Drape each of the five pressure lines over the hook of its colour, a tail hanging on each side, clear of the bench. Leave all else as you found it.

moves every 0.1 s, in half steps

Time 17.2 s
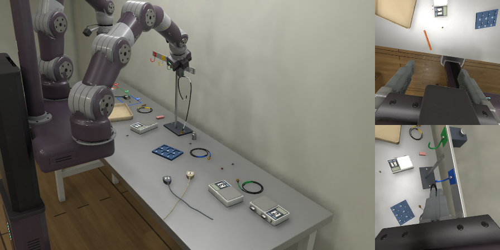C526 R495631638506581558576459550001e462555549 L419620639501600500553500415094e388528587

R486532491
R486534491
R486534491
R487532492500500500510
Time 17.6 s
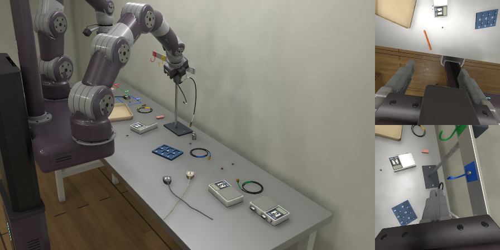C526 R493639637506581558576459550001e461556550 L419620639501600500553500415094e388528587

R490520493500500500507
R492508493500500500508
R496498495
hold
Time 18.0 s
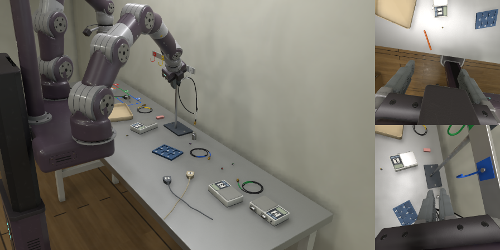C526 R491642636506581558576459550013e461557550 L419620639501600500553500415094e388528587

R499498496
hold
hold
hold
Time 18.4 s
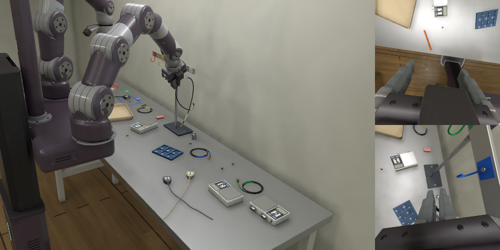C526 R491642636506581558576459550013e461557550 L419620639501600500553500415094e388528587

hold
R499498496
R500496493
hold
